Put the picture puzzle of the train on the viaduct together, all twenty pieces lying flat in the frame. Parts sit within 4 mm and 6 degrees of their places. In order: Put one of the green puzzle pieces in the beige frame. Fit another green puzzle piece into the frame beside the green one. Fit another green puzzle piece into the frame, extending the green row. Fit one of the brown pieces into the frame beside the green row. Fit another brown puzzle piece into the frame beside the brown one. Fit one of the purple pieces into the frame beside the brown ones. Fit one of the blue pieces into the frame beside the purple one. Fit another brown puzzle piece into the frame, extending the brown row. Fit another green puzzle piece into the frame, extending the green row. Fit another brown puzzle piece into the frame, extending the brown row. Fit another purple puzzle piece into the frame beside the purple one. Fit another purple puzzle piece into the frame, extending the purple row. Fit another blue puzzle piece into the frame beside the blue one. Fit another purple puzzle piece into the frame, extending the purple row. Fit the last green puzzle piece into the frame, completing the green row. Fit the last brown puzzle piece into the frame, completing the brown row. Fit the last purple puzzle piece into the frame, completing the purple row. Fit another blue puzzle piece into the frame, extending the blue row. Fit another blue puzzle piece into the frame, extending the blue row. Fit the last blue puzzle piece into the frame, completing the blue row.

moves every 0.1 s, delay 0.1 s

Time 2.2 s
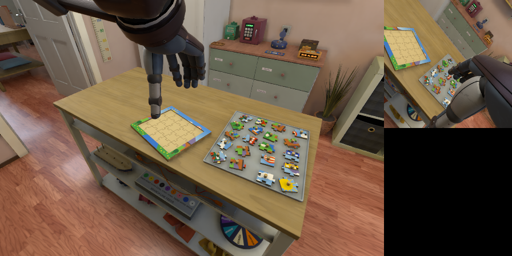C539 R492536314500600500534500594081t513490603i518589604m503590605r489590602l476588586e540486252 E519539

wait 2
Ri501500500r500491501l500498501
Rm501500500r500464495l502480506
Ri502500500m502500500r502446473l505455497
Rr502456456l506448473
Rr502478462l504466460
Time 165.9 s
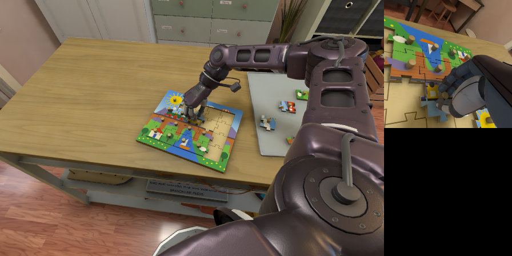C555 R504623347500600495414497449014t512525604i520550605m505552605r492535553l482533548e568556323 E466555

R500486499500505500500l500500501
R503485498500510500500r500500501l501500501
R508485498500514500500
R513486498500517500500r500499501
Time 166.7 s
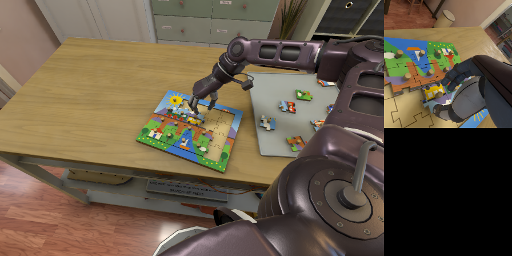C555 R511614347498600496402497480030t512518604i520561605m505560605r492534555l482533550e581553314 E466555

R522496498500521499500
R521498498500521499500
R521499498500521500500
R522499498500521500500
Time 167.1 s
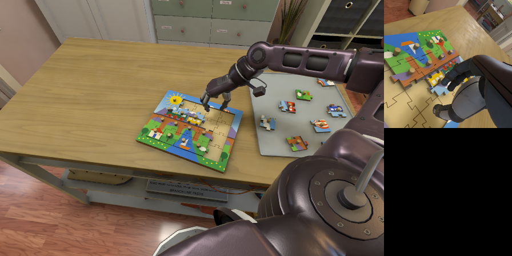C555 R521612346497600497401498513030t512518604i520561605m505560605r492534555l482533550e592551302 E466555

R522499498500521499500e516500475
R522499498501521499500e514502474
R521500499501521499500
R522500499500521500500
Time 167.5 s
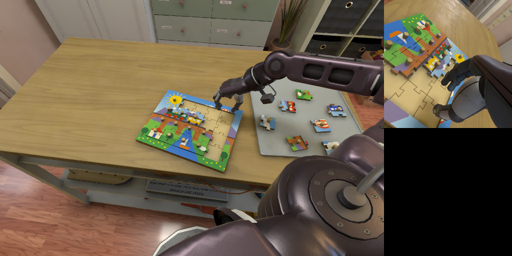C555 R530612346497600499409498542030t512518604i520561605m505560605r492534555l482533550e598551292 E466555

R522500498500521500500
R522499498500521499500
R521499498500521499500
R521500499500521499500
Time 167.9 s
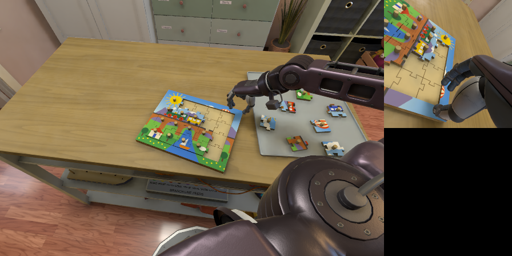C555 R538612346497600500423498563030t512518604i520561605m505560605r492534555l482533550e601550285 E466555

R521500499500521499500
R521501499500521499500
R521501498500521499500
R521501499500521500500
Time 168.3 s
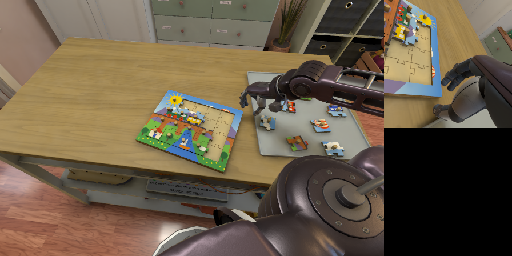C555 R548612345499600500447499585030t512518604i520561605m505560605r492534555l482533550e604550276 E466555

R522502499500521500500
R521503499500521499500e503511485
R521504498499521499500e503513486
R519505499500521499500
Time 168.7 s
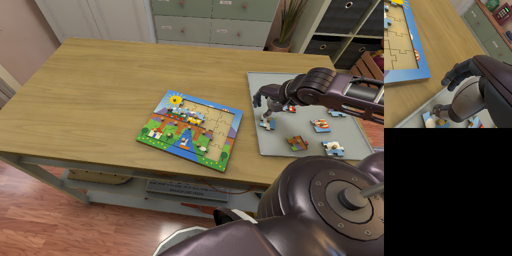C555 R556613345499600501471499596030t512518604i520561605m505560605r492534555l482533550e605551272 E466555

R518507499500520499500
R514508500500517499500
R510508500499513500500
R505508500499510500500
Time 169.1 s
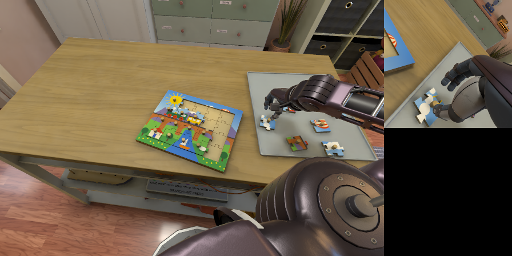C555 R564616344500600500500500600030t512518604i520561605m505560605r492534555l482533550e605555269 E466555

R501506500500507499500
R499504500
R499501500500501500500
hold
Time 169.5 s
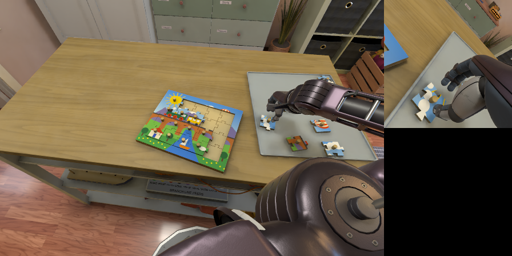C555 R565618344500600500509500600030t512518604i520561605m505560605r492534555l482533550e605556270 E466555

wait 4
R498500500
hold
hold
hold
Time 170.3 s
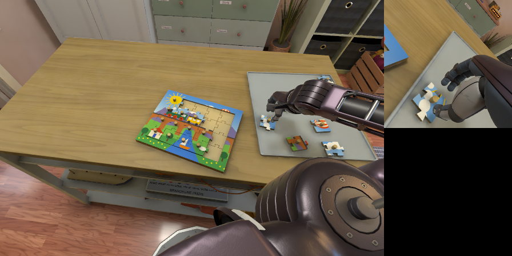C555 R565618344500600500509500600030t512518604i520561605m505560605r492534555l482533550e605556270 E466555

R499505500t500505500i500495500m500495500
R498510500
R498514500i500495500m500495500
R499515500t500504500i500495500m500495500
R499513500t500504500i500495500m500495500
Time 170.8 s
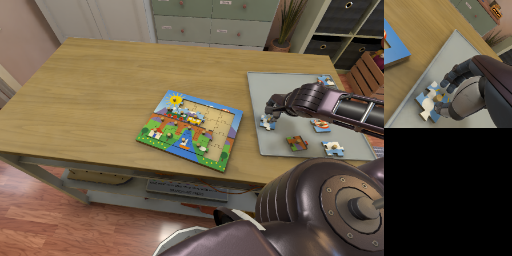C555 R565622344500600500509500600021t512522604i520556605m505556605r492534555l482533550e605556271 E466555

R499509500i500495500m500495500
R499504500t500504500i500495500m500495500
Rt500504500i500495500m500496500
Rt500504500
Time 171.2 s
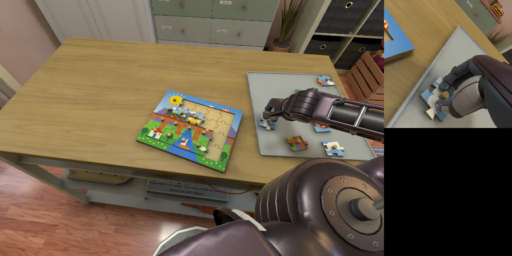C555 R565626344500600500509500600011t513526604i520550606m505549605r492534555l482533550e605557273 E466555

Ri499499500m500499500
Rt500504499i499498499m500498499r500500499l500500499
Rt500505498i499498499m500497498r500500498l500500498
R499497500t500506498i500496499m500495498r500500497
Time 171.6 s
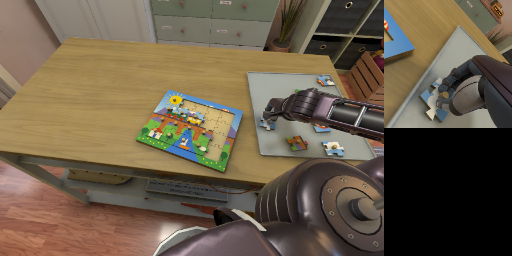C555 R565625344500600500509500600007t513528605i520547605m505548606r492534555l482533550e605557273 E466555

R499492500l501500498e500502497
R499485500r500500498l501500498
R499481500i499498499r500500498
R499481500l500500498
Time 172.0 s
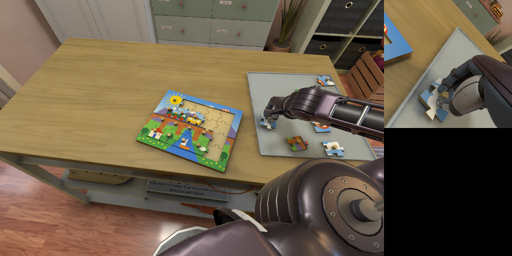C555 R565623344500600500509500600005t513529604i520546605m506547605r492533552l482533548e605557271 E466555

R499484500
R499490500
Rr500501499l500501499
hold
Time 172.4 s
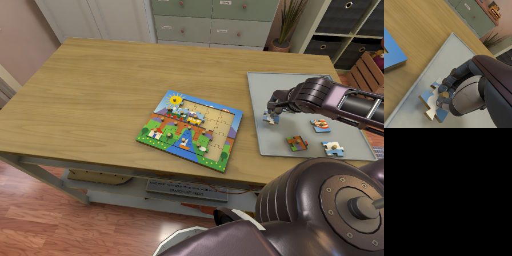C555 R565616344500600500509500600005t513529604i520546605m506547605r492533551l482533546e605556270 E466555

hold
R498498500500498500500
R496495501500497500500
R491492502500494500500
R484491504500490500500
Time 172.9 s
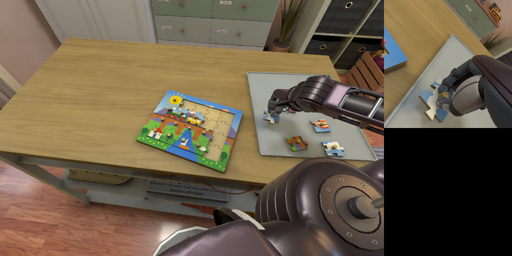C555 R565616344500600500507500600005t513529604i520546605m506547605r492534550l482534545e605555270 E466555

R476493506500485500500
R471494507500482500500
R467496508500481500500e494498522
R465497509500480500500e493499524
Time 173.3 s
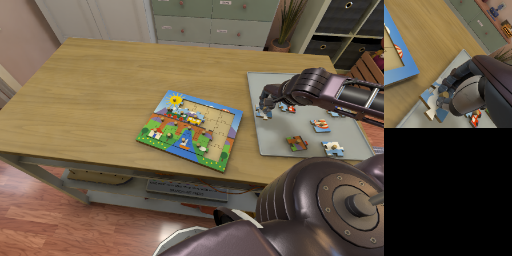C555 R555612347500600500485500599005t513529604i520546605m506547605r492534550l482534545e604553277 E466555

R465499509500479500500e490499527
R464499510500479500500e490498527
R464499509500479500500
R464499509500479500500
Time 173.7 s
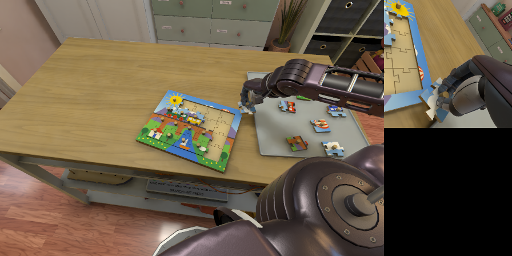C555 R543612351500600499460501592005t513529604i520546605m506547605r492534550l482534545e601553285 E466555

R464500509500479500500
R464500509500479500500
R464500509500479500500
R465499509500479500500
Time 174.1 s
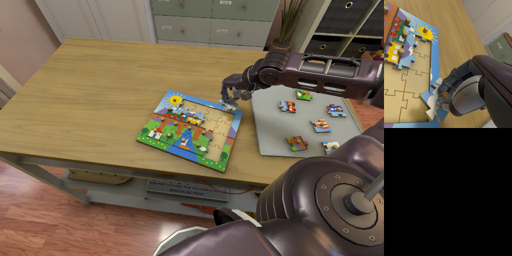C555 R527612355501600499432501574005t513529604i520546605m506547605r492534550l482534545e593552300 E466555

R464499509500479501500
R464500508500479500500
R464501508500479500500
R465501508500479500500
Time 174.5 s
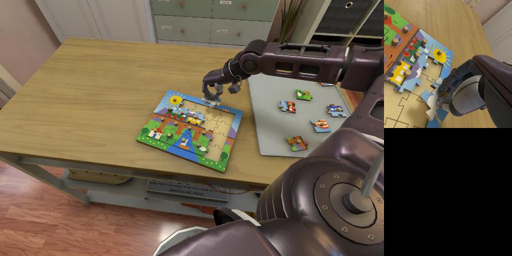C555 R515612358500600499416501554005t513529604i520546605m506547605r492534550l482534545e586552309 E466555

R466503508500480500500
R469505508501481500500
R474507506501483500500
R481508504500487500500
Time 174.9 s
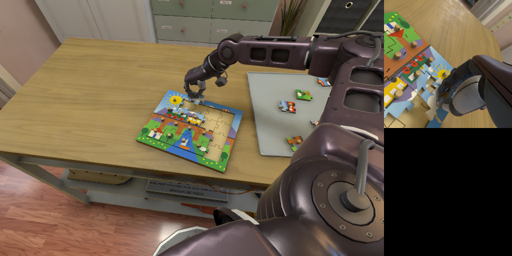C555 R501613362501600499404501528005t513529604i520546605m506547605r492534550l482534545e575552319 E466555

R489507502500491500500e487500508
R495506500501495500500
hold
R500501499500499500500
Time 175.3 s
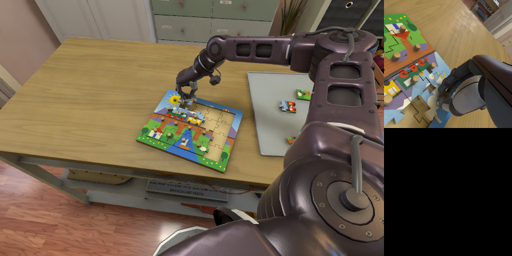C555 R496616364501600499401501514005t513529604i520546605m506547605r492534550l482534545e568553323 E466555

R500500499
hold
hold
hold
hold
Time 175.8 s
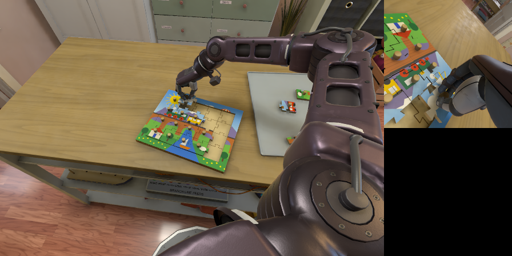C555 R496617364501600499401501514005t513529604i520546605m506547605r492534550l482534545e568553323 E466555

R500499498
hold
hold
R500499499
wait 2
R500504499
R500508499500500501500
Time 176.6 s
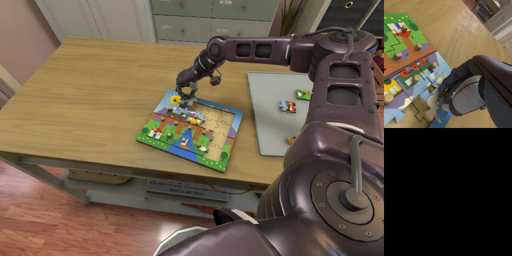C555 R496617363501600499401501514005t513529604i520546605m506547605r492534550l482534545e568553323 E466555

R500511499
R499510499
R499508499
R499506499
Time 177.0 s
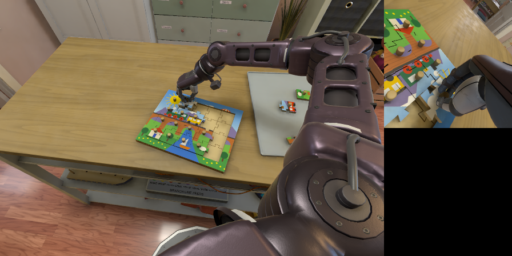C555 R496621363500600499401500514005t513529604i520546605m506547605r492534550l482534545e567555323 E466555

R500505499
R500505499
R500504499
R500504499501501500500
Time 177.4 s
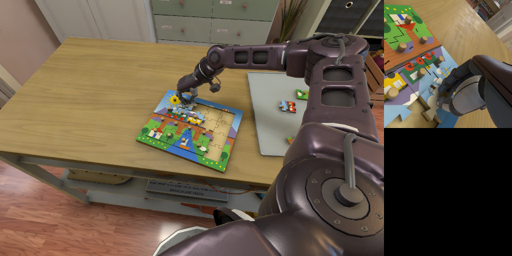C555 R496623363500600499401500513005t513529604i520546605m506547605r492534550l482534545e567556324 E466555

hold
R500501499500501500500
hold
hold
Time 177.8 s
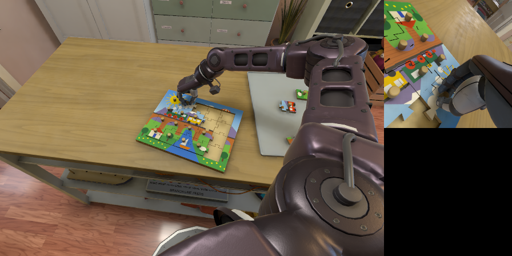C555 R497624364500600499401500515005t513529604i520546605m506547605r492534550l482534545e567556324 E466555

R499499499t501504499i500499500m500497499
R499498499t500501500m500499500
R499497499t500499500i500501500m500501500
R500496499t500497500i500503500m500503500
R500493499t500495500i500506500m500505500
R500489499t500489500i500514500m500514499r500500502l500500501
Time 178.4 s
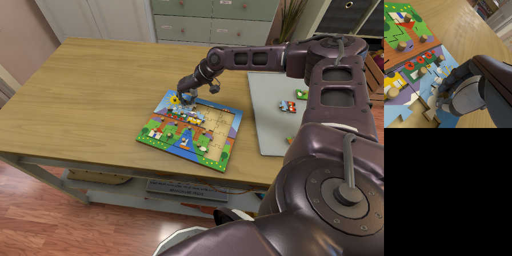C555 R497623364500600499401500515009t513527604i520548605m506549605r492534550l482534545e568555323 E466555

R503482498500504500500t500492500i500511500m500512500
R509477498500508500500i500508500m500508500
R523477498500513500500r500500502l500500501
R536481497500516500500l500500501
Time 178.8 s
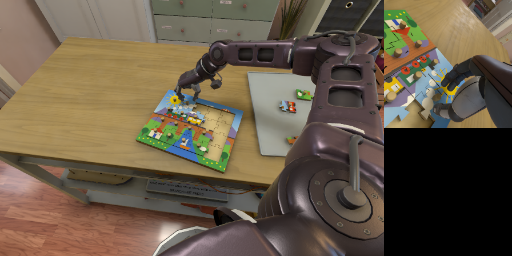C555 R498617363500600499402500520029t513519604i520560605m506561605r492534552l482534546e571553322 E466555

R547488496500519500500l500500501
R551493496500520500500r500500502l500500501
R552497497500521500500l500500501
R552499497500521500500r500500502l501499503
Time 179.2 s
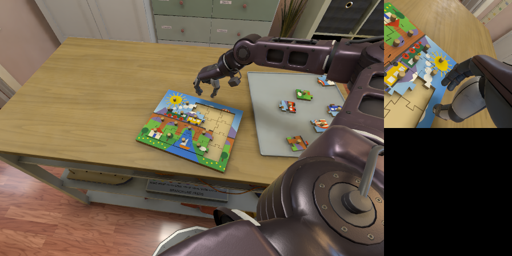C555 R515612362499600499410500544030t513518604i520560605m506561605r492534554l482534547e584552311 E466555

R552500497500521499500
R552500497500521499500l500500501
R552499497500521499500l500500501
R553500496500521500500e518502465
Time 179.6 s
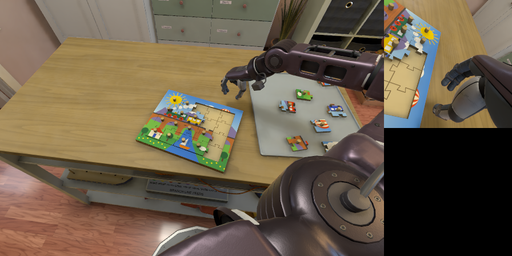C555 R537612361500600500427500568030t513518604i520560605m506561605r492534555l482533550e595551297 E466555

R553500496500521500500e516504466
R552500497500521500500
R551500497500521499500
R551500498500521499500
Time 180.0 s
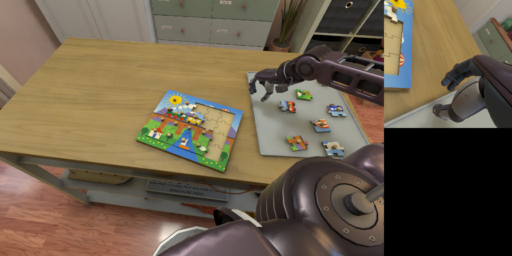C555 R558612360499600500450500587030t513518604i520560605m506561605r492534556l482533550e602552283 E466555

R553499498500521499500
R552499497500521499500e505503480
R551500497500521499500
R552500497500521500500
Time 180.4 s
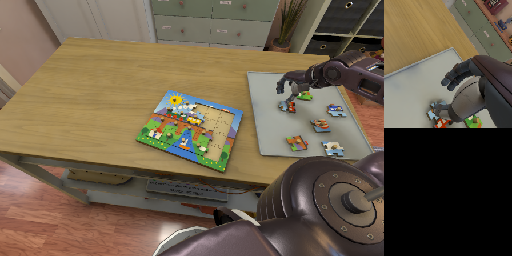C555 R580612358500600500477500597030t513518604i520560605m506561605r492534556l482533550e605552274 E466555

R552500497500521500500
R553500497500522499500
R551500498500521499500
R551500498500521499500e500503499
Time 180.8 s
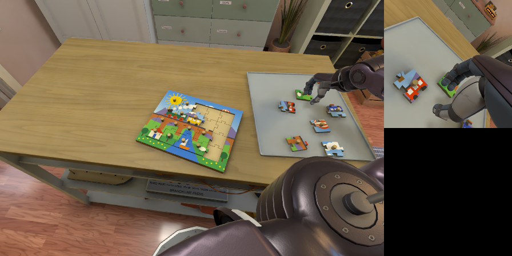C555 R601612357499600500507500600030t513518604i520560605m506561605r492534556l482533550e606552269 E466555

R549502498500520499500
R545506498500519499500
R537509498500516499500
R527511499500513499500
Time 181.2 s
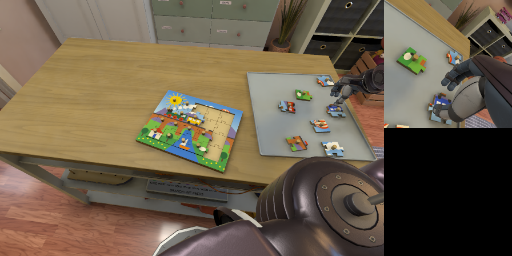C555 R624614356500600500538500593030t513518604i520560605m506561605r492534556l482533550e605553270 E466555

R515511499500508499500
R506509500500505500500
R501505500
hold
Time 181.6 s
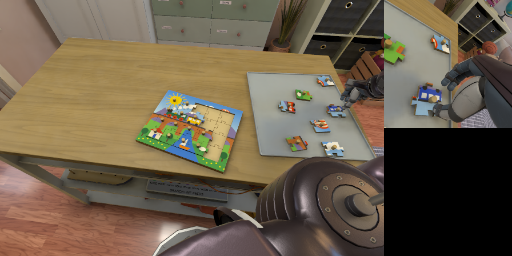C555 R630618355500600500547500588030t513518604i520560605m506561605r492534556l482533550e605554272 E466555

hold
hold
R498499500
hold
R497499501
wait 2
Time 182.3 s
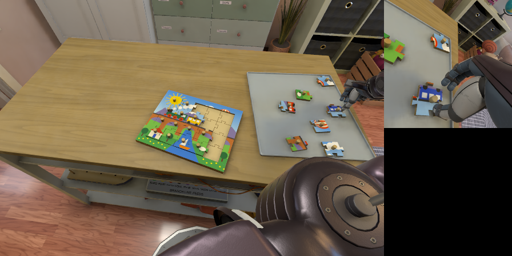C555 R630618355500600500548500588030t513518604i520560605m506561605r492534556l482533550e605554272 E466555

hold
R498504500t500505500i500496500m500495500
R499510500
R499514500i500495500m500495500
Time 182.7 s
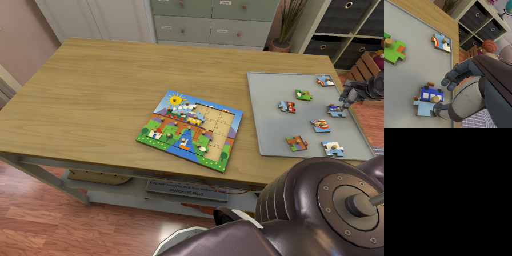C555 R630619356500600500547500588026t513520604i520559605m506559605r492534556l482533550e605554272 E466555

R499515500t500504500i500495500m500495500
R499512500t500504500i500495500m500495500
R499508500i500495500m500495500
R498504499t500504500i500495500m500495500
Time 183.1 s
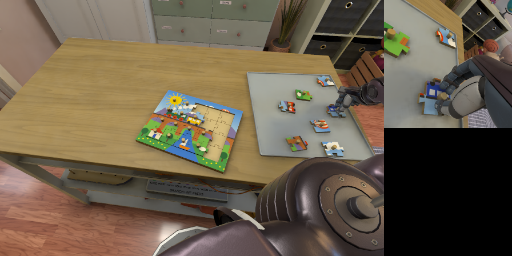C555 R630625356500600500547500588015t513525604i520553605m506553605r492534556l482533550e604555274 E466555

Rt500504500i500495500m500495500
Rt500504500
Rt500501500i500499500m500499500
Rt500505498i500498499m499497498r500500499l500500499
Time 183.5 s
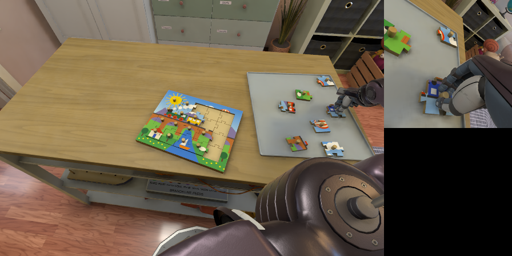C555 R630626356500600500547500588007t513528605i520548605m506548606r492534556l482533550e604556275 E466555

R499499500r500500497l500500498
R499496500t500506498i499497499m500496498
R499492500l500500498
R498486500r500500498l500500498
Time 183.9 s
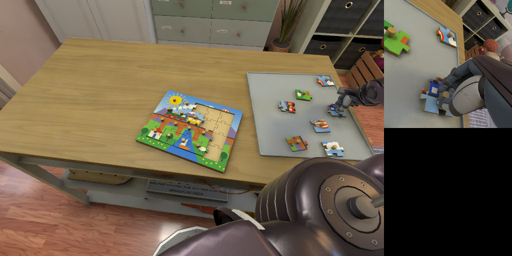C555 R630625356500600500547500588005t513530604i520547605m505548605r492534553l482533549e604556274 E466555

R498480500r500500498
R498473500m499497499r500500498l501500498e502497494
R499472499e502497494
R499481500t500504499i500499500r499501499l500501499e501499497
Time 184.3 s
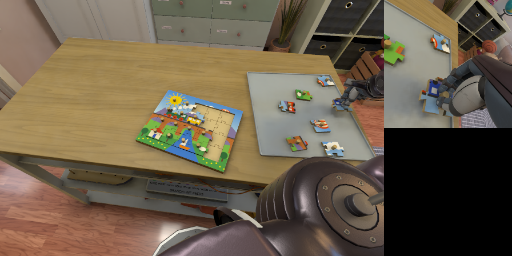C555 R630616356500600500548500588005t513529604i519546605m505548605r492534551l482533546e605554272 E466555

hold
Rt499503499
hold
R498499499
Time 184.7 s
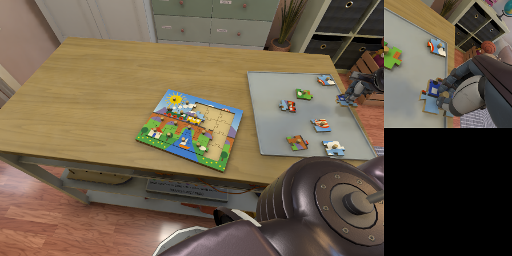C555 R630612356500600500547500588005t513529604i520546605m505547605r491535550l482534546e605552271 E466555

hold
hold
B498497500
B492491500
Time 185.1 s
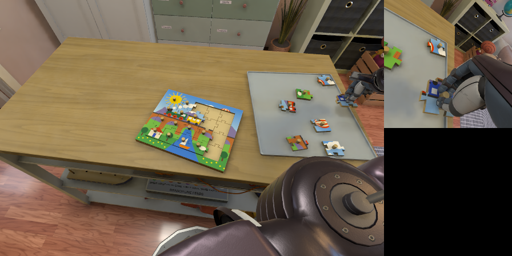C555 R630612356500600500547500588005t513529604i519546605m505547605r491535550l482534546e605552271 E466555

B484481500
B476471500
Rt500504499 B468462500
B463457500
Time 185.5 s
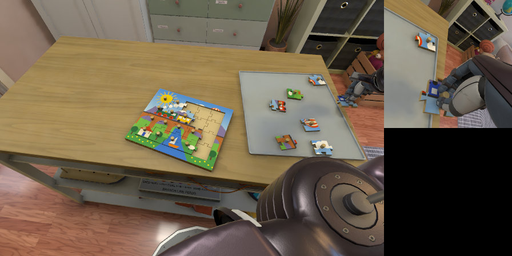C555 R630612356500600500548500588005t513529604i519546605m505547605r491535550l482534546e604552271 E466555

Ri500498499 B460453500
B460452500
B460452501
B462456501
